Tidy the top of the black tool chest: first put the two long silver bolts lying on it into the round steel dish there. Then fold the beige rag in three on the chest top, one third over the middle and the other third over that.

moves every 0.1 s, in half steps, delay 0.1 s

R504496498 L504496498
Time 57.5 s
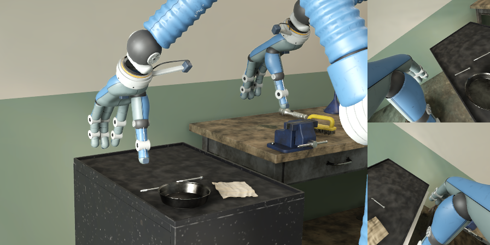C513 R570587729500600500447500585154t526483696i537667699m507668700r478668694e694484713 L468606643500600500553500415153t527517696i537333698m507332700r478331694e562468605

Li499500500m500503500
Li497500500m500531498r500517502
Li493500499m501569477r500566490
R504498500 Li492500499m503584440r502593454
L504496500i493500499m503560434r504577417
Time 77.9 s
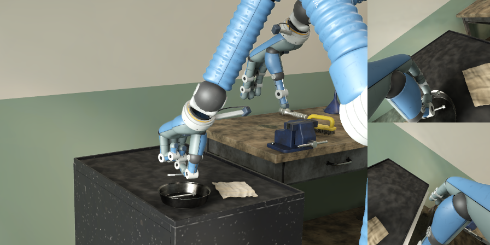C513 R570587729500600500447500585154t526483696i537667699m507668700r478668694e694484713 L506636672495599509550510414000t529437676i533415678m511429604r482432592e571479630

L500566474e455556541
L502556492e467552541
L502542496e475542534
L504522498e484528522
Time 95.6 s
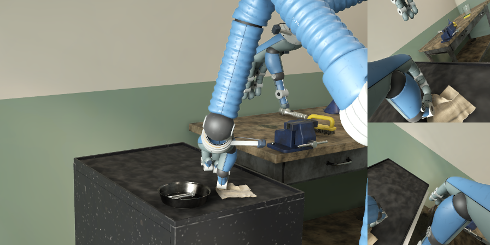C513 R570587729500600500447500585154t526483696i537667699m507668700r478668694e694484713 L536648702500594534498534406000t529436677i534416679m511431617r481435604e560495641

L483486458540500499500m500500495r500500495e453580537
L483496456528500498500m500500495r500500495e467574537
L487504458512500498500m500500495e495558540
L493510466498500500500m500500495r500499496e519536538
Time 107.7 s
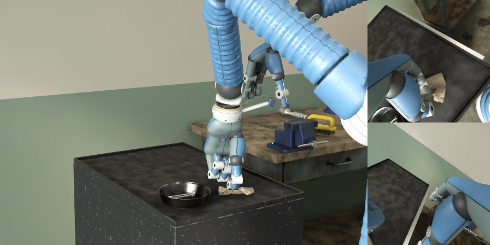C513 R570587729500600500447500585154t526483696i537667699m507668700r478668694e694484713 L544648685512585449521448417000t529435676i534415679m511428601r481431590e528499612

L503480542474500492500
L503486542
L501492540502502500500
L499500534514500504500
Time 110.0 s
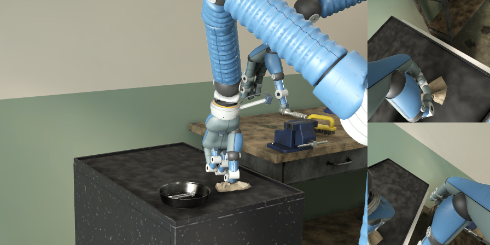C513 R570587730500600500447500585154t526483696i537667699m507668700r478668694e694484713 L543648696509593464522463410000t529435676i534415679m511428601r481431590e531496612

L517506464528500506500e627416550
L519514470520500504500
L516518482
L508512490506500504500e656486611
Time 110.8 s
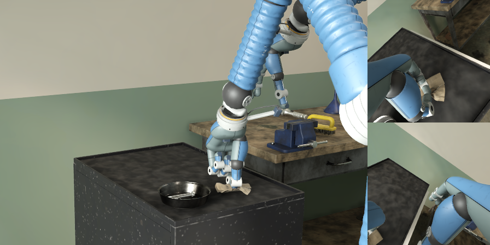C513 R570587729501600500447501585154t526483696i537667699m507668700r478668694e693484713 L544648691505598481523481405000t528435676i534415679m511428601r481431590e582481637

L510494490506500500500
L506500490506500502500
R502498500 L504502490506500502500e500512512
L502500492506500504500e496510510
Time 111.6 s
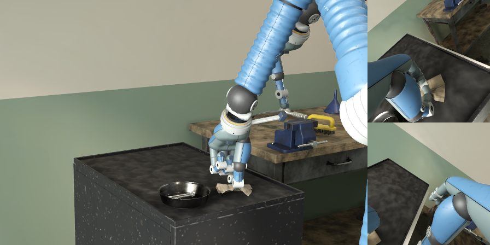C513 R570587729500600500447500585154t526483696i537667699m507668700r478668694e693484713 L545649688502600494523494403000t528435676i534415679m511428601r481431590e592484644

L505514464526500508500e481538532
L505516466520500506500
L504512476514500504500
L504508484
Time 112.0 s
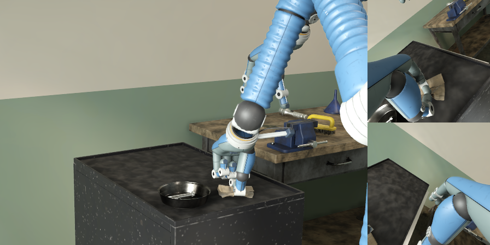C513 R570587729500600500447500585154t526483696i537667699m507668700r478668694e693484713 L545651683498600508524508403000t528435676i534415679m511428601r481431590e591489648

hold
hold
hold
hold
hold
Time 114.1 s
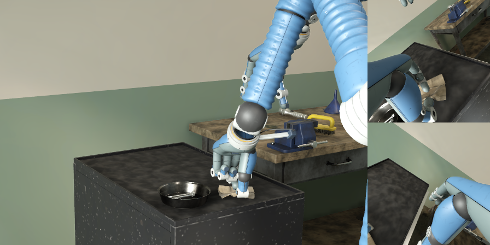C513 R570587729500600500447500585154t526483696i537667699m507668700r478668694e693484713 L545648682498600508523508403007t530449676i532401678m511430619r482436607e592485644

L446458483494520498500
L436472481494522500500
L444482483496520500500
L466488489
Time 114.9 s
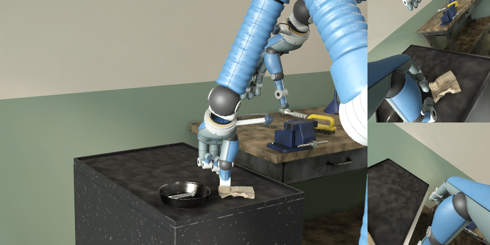C513 R570587729500600500447500585154t526483696i537667699m507668700r478668694e694484713 L535641678500600503510503401007t530449676i532401678m511430619r482436607e578479633

hold
Ri499500500m500497500
Ri496500500m500469498r500484502
Ri493500499m501431477r500434490
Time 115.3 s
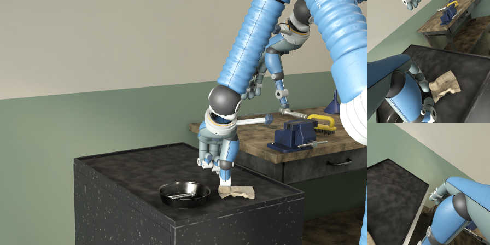C513 R570587729500600500447500585154t526483696i536667698m507665700r478668694e693484713 L534641678500600503510503401007t530449676i532401678m511430619r482436607e578479633

Ri492500499m503415440r502407454
Ri494501499m503440434r504423417
Rm503476454r504466428
Ri499500500m501494482
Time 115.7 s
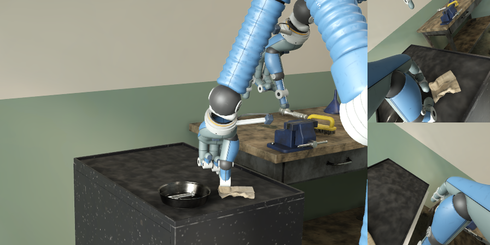C513 R570587729500600500447500585111t526483696i527668697m510572635r481565628e693484713 L535641678500600503510503401007t530449676i532401678m511430619r482436607e578479633

Rm500498490r500500489
Rt500501500i500499500m500500493
R504504494500500502500t500509502i499491503r500500499
R502516484t500514502i499486502
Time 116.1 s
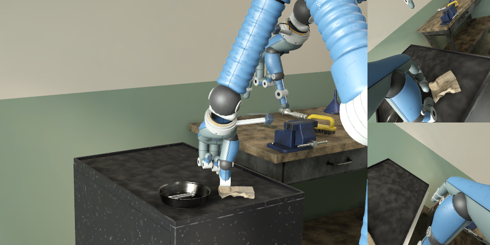C513 R570587729500600500447500585109t527483696i527666698m510570621r482564606e693484713 L534641678500600503510503401007t530449676i532401678m511430619r482436607e578479633

R501534466498500506500t500514501i500482501 L504498500502502498500
R499554450498502508500t500508500i500488500 L504500500
R497568438498502508500i500489500 L504502500502504496500
R497576432498502510500i500487500 L504502500502504496500
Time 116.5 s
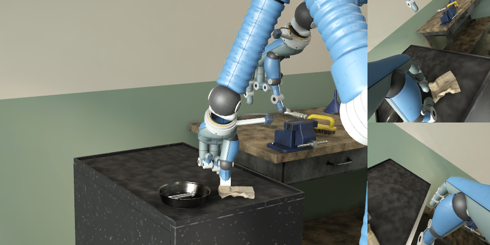C513 R569593725497600499447499585083t527499701i526647700m511570620r482565606e691484712 L535641678500600504509504400007t530449676i532401678m511430619r482436607e577479633

R497578430498502510500t500503498i500488500 L504502502502506494500
R497578428496502510500t500510500i500489500 L504502502502506494500
R497578428496502510500t500512500i500488499 L506504502502506492500
R495578428496502510500t500512500i500488495 L506504502502506492500
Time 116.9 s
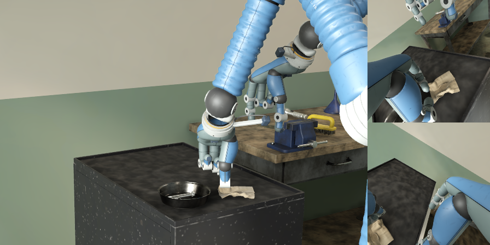C513 R568605714492600498448497585069t527505698i526631700m511570620r482565606e685486710 L535642679504600505506505400007t530449676i532401678m511430619r482436607e572480632

R497578428498502510500t500511500i502488488 L506504502502506492500
R495578428498502510500t500511500i504488480 L506504502502506494500
R497580428496500510500t500511500i503490485 L504502502502506494500
R497580426496500510500t500510496i502491492 L506502502
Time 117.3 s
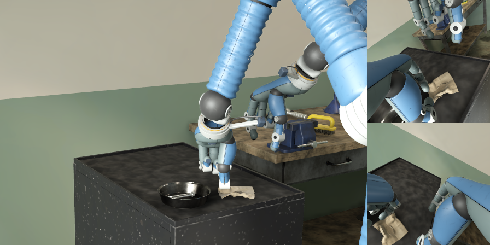C513 R566618703487599497449495586046t527520698i530612682m511570620r482565606e676489707 L536643679508600505503505400007t530449676i532401678m511430619r482436607e568481631

R495578430496500510500t501510491i501491499 L504502502502504496500
R493576430496502508500t502511484i501489500
R489572436498502508500t502511482i501495500
R485566442498502506500t501510487i500496500
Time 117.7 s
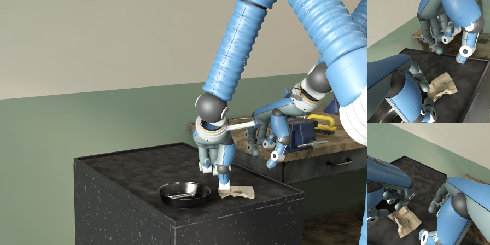C513 R565630692482598496450495587024t529535685i532601679m511570620r482565606e666495705 L536644680510599506501506400007t530449676i532401678m511430619r482436607e566482631

R479558448t500508494i500498500
R475550456t500507499
R475542462498500502500t500507500
R475534470t500507500
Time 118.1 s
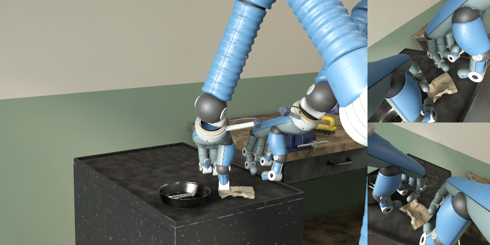C513 R561640684480598495451494587013t529545676i532599679m511570620r482565606e657502702 L536644680510599506501506400007t530449676i532401678m511430619r482436607e566482631

R482524478
Rt500503500
Rt501499499i501498499m500500499
R502498498t501502498i501495498m500500496r500500497
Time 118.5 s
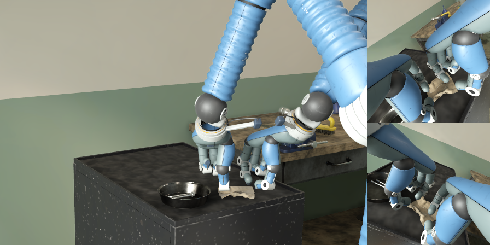C513 R558644680479598495451494587007t529551676i532598679m511570620r482565606e653505700 L536644680510599506501506400007t530449676i532401678m511430619r482436607e566482631

Rt500500499i500498499m500499500r500500499
Rt500504499i500497499m500500498r500500498
Rt500501501i500503501m500500502r500500502
Ri500503501
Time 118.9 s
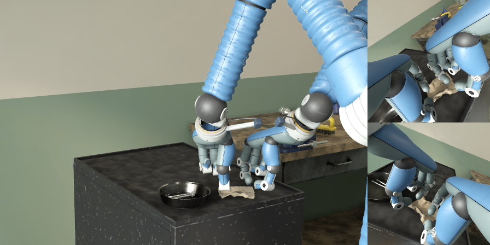C513 R558644680479598495451494587004t530553675i532595677m511570617r482565605e653505700 L536644680510599506501506400007t530449676i532401678m511430619r482436607e565482631

R504494500
Rm500500501
hold
R504494498
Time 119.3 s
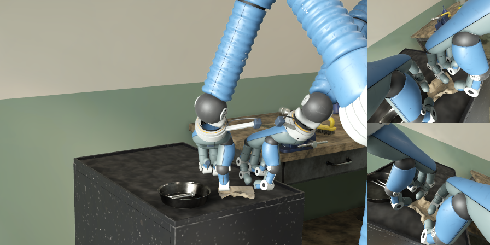C513 R558644680479598495451494587005t530553676i532598678m511570619r482565606e653505700 L536644680510599506501506400007t530449676i532401678m511430619r482436607e565482631

R504496498
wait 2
R504506498e496524518 L502508500
R504516498e493540530 L502520498
R504532498e489560542 L502532498
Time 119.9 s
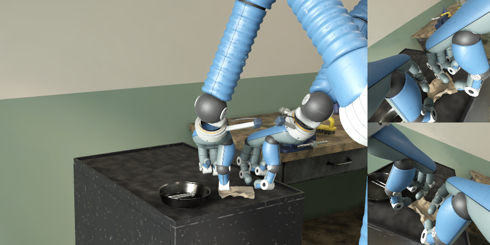C513 R558644680479598495451494587005t530553676i532598678m511570620r482565606e653505701 L536644680510599506501506400007t530449676i532401678m511430619r482436607e565482631

R502540500e485562536 L502534500
R502540500 L502532500
R502532498 L502530498
R504522498 L502524498
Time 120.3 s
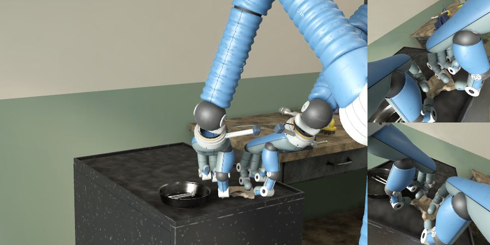C513 R558651680479598494451495587005t530553676i532598678m511570620r482565607e651514706 L536650680510599506501506400007t530449676i532401678m511430619r482436607e562487634

R504516498 L504520496
R504510500 L504512498
R504510500
hold
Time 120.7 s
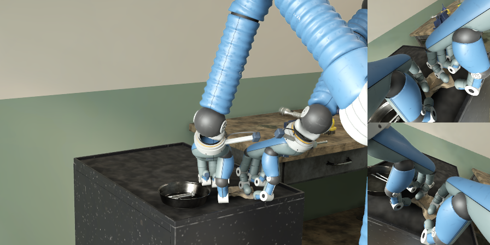C513 R558652680479598494451495587005t530553675i532598678m511570620r482565607e651515706 L536653680510599506501506400007t530448676i532401678m511430619r482436606e560489636

Rt499499501
hold
hold
Rt499504501i500495500 Lt500494500i500504500
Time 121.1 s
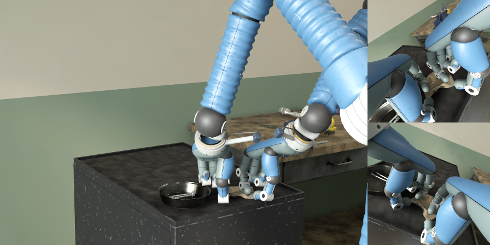C513 R558652680480598493451496587005t530553676i532598678m511570620r482565607e651515707 L536653680510599506501506400007t530448676i532401678m511430619r482436606e560489636

hold
Rt499505500i500495500 Li501505500
Rt499504500i500495500 Lt500498500i501505500
Ri500495500 Lt500498500
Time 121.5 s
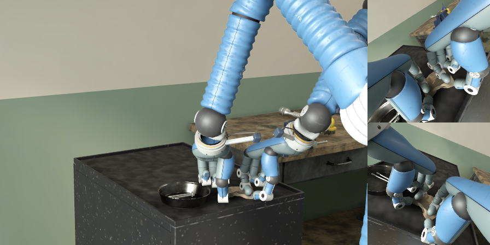C513 R558653680480598493451496587000t530556676i532593679m511570620r482565607e651515707 L536653680509599506501506400000t530443676i533406678m511430619r482436606e561489636

Rt500503500i501495500 Li500505500
Rt500504500i501495500 Lt500497500i500504500
Rt500505500i501495500 Lt499497500i500505500
Ri500495500 Lt500496500i501505500
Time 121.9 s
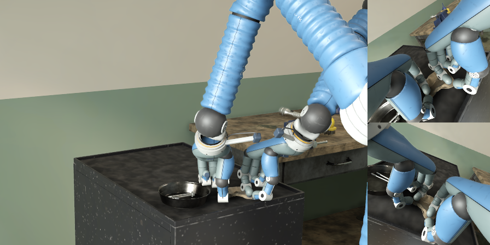C513 R558653680480598493451496587000t530558676i533588679m511570620r482565607e651515707 L536653680509599506501506400000t530441676i533411678m511430619r482436606e561489636

Rt499505499i500495499 Lt500496500
Rt499506499 Lt500496500i500504500
Lt500495500i499500500
Rt499506499 Lt500499499i500502499
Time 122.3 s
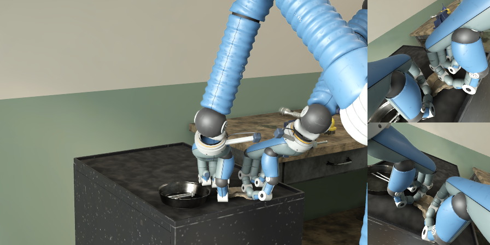C513 R558653680480598493451496587000t530560677i534583679m511570620r482565607e651515706 L536653680510599506501506400000t530438677i534414679m511430619r482436606e560489636

Rt499507499 Lt501496498i501504498m500500497r500499497
Li501506498m500501495r500500495
Lt501495498m500501495r500500495
Rt499507498 Lm500500495r500500495
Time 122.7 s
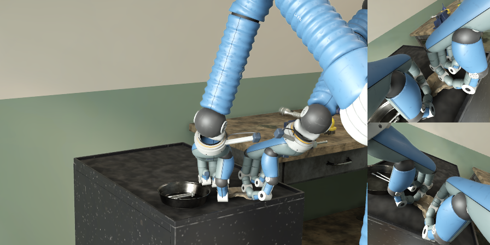C513 R558653679480598493451496587000t530562678i534584679m511570620r482565607e651515706 L536653680510599506501506400000t530438676i534415679m511430615r482435602e560489636

Lm500500495r500500495
Lm500500495r500499496
Rt500507498 Lm500500495r500499496
Rt500504497m500500499r500500499 Lm500500495r500499496
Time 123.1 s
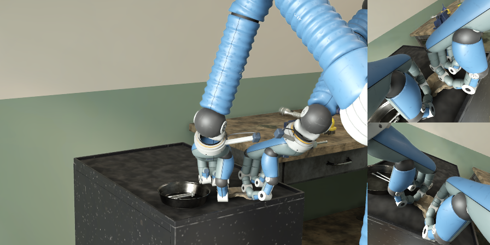C513 R558653679480598493451496587000t530562678i534584679m511570620r482565607e651515706 L536653680510599507501506400000t530438676i533415679m511430608r481434596e560489636

Rt500506496i501495497m500500495r500500495 Lm500500495r500499496
Rm500499495 Lm500499496r500499496
Rt500507497m500499495r500500495 Lm500499497r500498497
Rm500500495r500500495 Lm500498498r500498498
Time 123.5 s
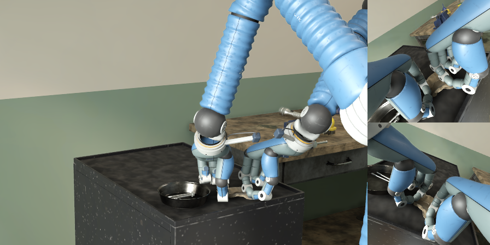C513 R558653680480598493451496587000t530562677i534583679m511569614r482565601e651515706 L536653680510599507501506400000t530438676i533415679m511429603r481433591e560489636

Rm500500495
Rm500500495r500501496
Rm500500495r500501496
Rm500500495r500501496
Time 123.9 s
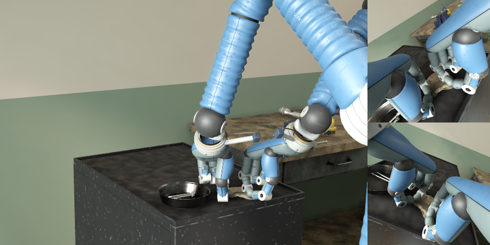C513 R558653680480598493451496587000t530562677i534583679m511569608r482566596e651515706 L536653680510599507501506400000t530438676i533415679m511428601r481431590e560489636

Rm500500495r500501496
Rm500501496r500501497
Rm500502497r500502497
R504502504502500502500m500502498 L504498498498500500500
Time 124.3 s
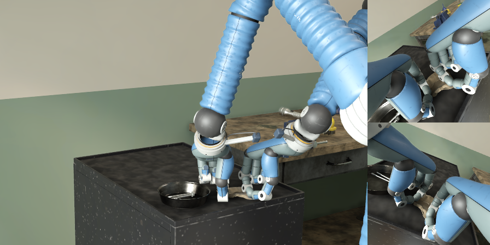C513 R558653680480598493451496587000t530562677i534583679m511571602r482567591e651515706 L536653680510599507501506400000t530438676i533415679m511428601r481431590e560489636

R504498504498500502500r499502499 L502494500494500500500
R506494504492500502500 L502490500488500500500
R508490506486500502500 L498486502482500500500
R510488504482498500500 L498482502480500500500t500496498i500503498m500500501r500500501
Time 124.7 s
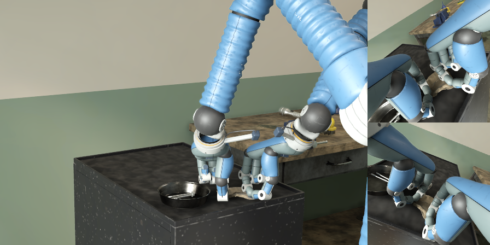C513 R558653680480597491451498587000t530563676i534583679m511572601r481569590e652515707 L535653680511599503501503400000t530438677i533415679m511428601r481431590e561489636

R510484502482498500500 L496482502482500500500t500497499m500501504r500501503
R508486500486498500500 L498484500486500500500m500501505r500502505
Rt500505498i500498498m500500501 L498490500m500501505r500502505
R504494498m500500502r500499502 Lm499501504
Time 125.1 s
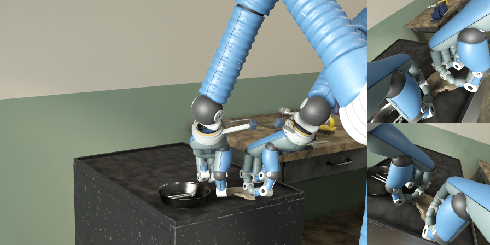C513 R559651680480596482450506587000t530563676i534584679m511572601r481569590e657515714 L535651680512599493501493400000t529438677i533415679m511429606r481433595e566486636

Rt500506498m500500503 Lr500500502
Rt500503499i500498499r501499502 Lm500500502
Rm500499504r501499503 Lr500500501
Ri500498499m500499504r500499504
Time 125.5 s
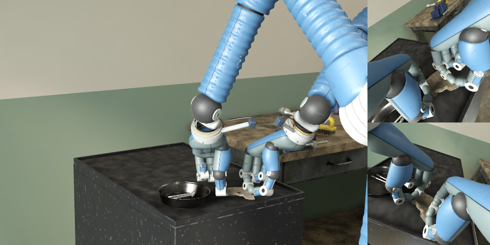C513 R559651680480596482450506587000t529564676i533585679m511571605r482568593e658515714 L534651680511599493501492400000t529437677i533415679m511430609r481433597e567486636

Rm500499504r500499504
hold
Rt500502498i501499499m500500502
Rt500499499i500501500m500500503r500499502
R502496496500498498500t500493499i499508500m500498505r500498506 L504498498
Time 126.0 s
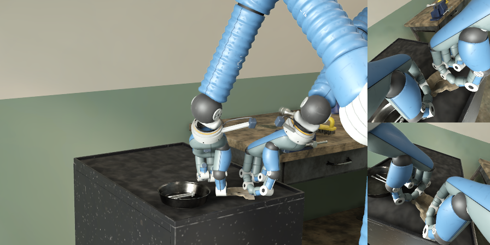C513 R559651680480596482450506587000t529564676i534586679m511570609r482567597e658515714 L534651680511599493501492400000t529437677i533415679m511430609r481434597e567486636

R500496496502498496500t500488500i498512500m499500509r500499508 L504500498
R498496494502496494500i499512500m499500508r500499507
R498496494504496492500m500500504
R498496494504496494500m500500502 L502500500
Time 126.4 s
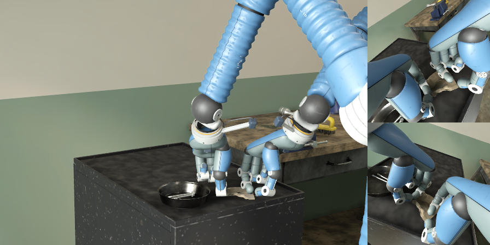C513 R559651680482597482449507586006t529552676i532598679m511570619r482565605e657514712 L534651680511599493501492400000t529437677i533415679m511430609r481434597e566486636

R500496494504496494500
R500496494504496494500m500501501
R500500496t500501500
R502504496 L504498498
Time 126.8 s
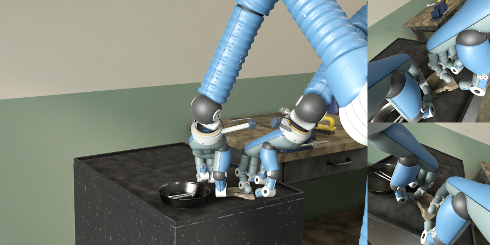C513 R558651679486598484448507585008t529551676i532600679m511570620r482564606e655513710 L534651680511599493501492400000t529437677i533415679m511430609r481434597e566487637

R502510498 L504500498
R504512498
R502508502 L502500500
R500504504i499499500 L500498504
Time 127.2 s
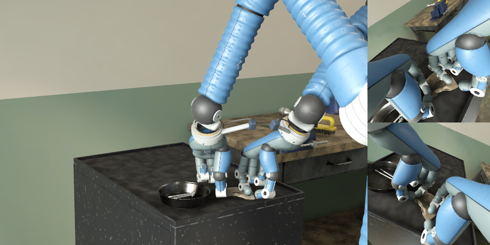C513 R558652679487598484447507585007t529552676i532600679m511570620r482564606e654514710 L534652680511599493501492400000t529437677i533415679m511430609r481434597e566487637

R498500506 L498498508
R496498510i500499500 L496496512
R494498514i500499500 L494496514
R492496518 L492496516
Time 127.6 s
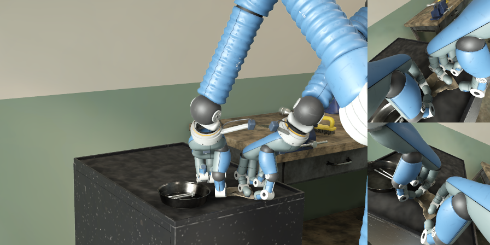C513 R558653679487598484447507585007t529552676i532599679m511570620r482564606e654515710 L534652681511599493501492400000t529437677i533415679m511430609r481434597e566487637

R492498520i500498500 L492496518
R492496520 L490496520
R492498520i500499500 L490496520
R492496518 L492496518
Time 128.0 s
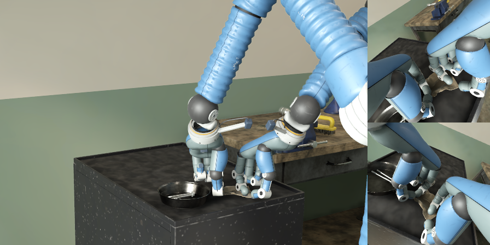C513 R556653683487598484447507585005t529552676i532597678m511570620r482564606e655515711 L532652684512599492501492400000t529437677i533415679m511430609r481434597e565488638

R494496514i500501500 L494496514
R496496510 L498496510
R500498506506500504500
R502500502512502506500 L502498502
